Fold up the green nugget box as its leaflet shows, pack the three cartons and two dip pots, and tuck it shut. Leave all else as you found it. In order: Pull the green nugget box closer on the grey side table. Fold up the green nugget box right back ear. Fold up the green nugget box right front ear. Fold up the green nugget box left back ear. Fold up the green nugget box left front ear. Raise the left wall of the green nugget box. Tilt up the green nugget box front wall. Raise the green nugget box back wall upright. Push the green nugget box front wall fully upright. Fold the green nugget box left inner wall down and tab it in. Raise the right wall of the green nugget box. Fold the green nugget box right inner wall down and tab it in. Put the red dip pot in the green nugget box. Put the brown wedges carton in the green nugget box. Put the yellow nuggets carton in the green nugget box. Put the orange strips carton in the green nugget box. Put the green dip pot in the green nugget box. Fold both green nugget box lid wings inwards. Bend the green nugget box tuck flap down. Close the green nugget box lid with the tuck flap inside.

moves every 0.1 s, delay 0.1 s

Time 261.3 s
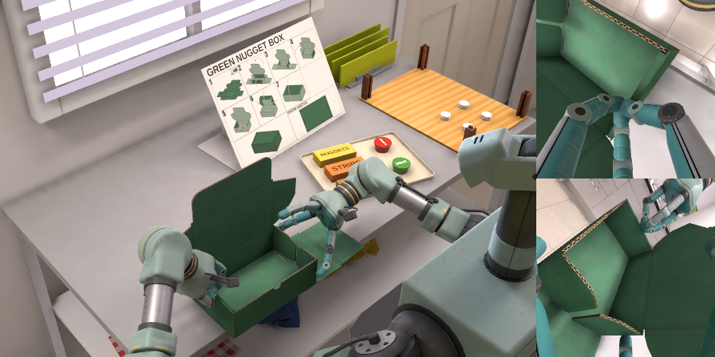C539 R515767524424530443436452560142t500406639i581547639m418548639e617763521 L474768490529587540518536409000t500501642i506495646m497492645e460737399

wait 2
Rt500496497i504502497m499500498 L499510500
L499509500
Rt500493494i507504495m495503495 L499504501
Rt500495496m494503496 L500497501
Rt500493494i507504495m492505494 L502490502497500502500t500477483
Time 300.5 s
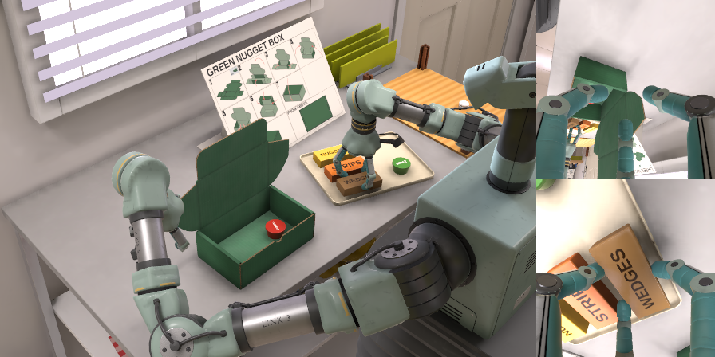C539 R559776597500600500438500422055t500466646i534520646m471514645e627735588 L453735498507591541403516483045t500530646i527485647m474485647e470722419

R477457459500525500500
R465464450500532500500i485488496m511500498e460463507
R456470447499536500500e449467501
R449478447499537500500e440472494
R446484446499538500500i483490496m510495497e436476488
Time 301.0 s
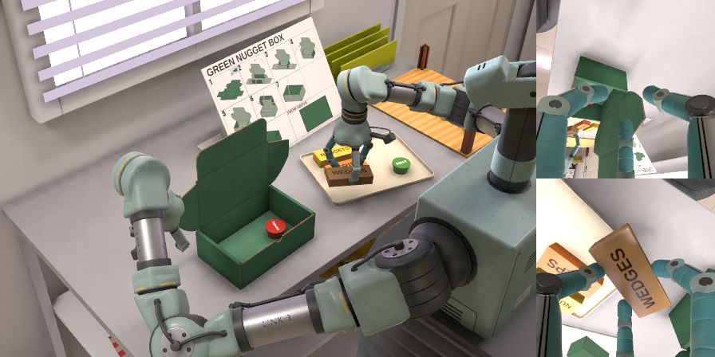C539 R546762580500600500412500452055t500466646i535520647m472515646e613720591 L453735498507591541403516483045t500530646i527485647m474485647e470722419

R444491444500539500500e435480482
R443494442500540500500e433482476
R443496441500540501500e434484471
R442497442500539501500e434485465
R440499447500534501500e435488459
